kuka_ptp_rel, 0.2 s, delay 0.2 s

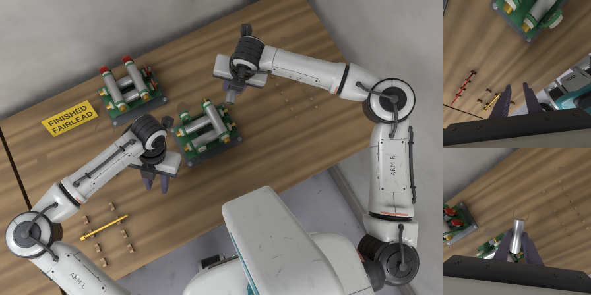R joints 105 22 -106 76 -79 76 -97, 576 -103 139, 15 6 -99, -50 -86 -13, 29. L joints 97 35 -98 102 106 -101 34, 379 183 109, -28 18 -94, -54 -84 0, 33. Torso joints 374. Base. Camera 187 57 1128, 23 -7 -97, -32 -95 -1

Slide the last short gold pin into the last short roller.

R: PTP_REL {A1 0.24, A2 -4.07, A3 0.74, A4 -0.33, A5 0.54, A6 1.37, A7 -4.41}
R: GRIP(0.1)
L: PTP_REL {A1 0.32, A2 7.75, A3 -1.57, A4 5.79, A5 -4.81, A6 0.02, A7 -10.58}
SET_torso({t1 1.5})
